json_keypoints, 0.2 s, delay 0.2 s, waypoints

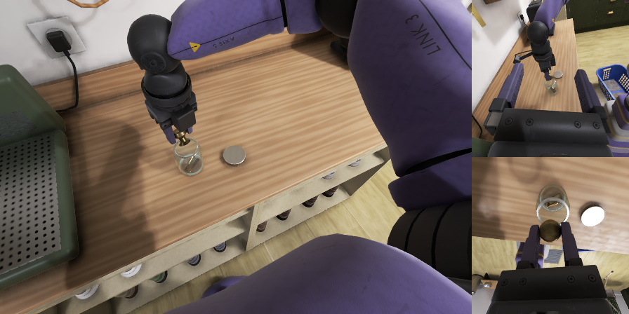R 393 -63 125, 8 2 -100, 25 -97 0, 27. L 318 141 334, 9 -99 -7, -94 -6 -34, 68. Camera 102 -31 460, 48 -25 -84, -46 -89 0
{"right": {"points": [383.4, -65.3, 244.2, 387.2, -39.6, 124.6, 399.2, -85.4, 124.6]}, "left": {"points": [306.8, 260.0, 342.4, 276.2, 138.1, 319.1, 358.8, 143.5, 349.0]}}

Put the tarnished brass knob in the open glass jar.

{"right": {"points": [383.4, -66.7, 243.5, 391.4, -54.2, 124.0, 396.5, -73.6, 124.0]}, "left": {"points": [306.8, 260.0, 342.5, 276.2, 138.2, 319.1, 358.8, 143.5, 349.1]}}
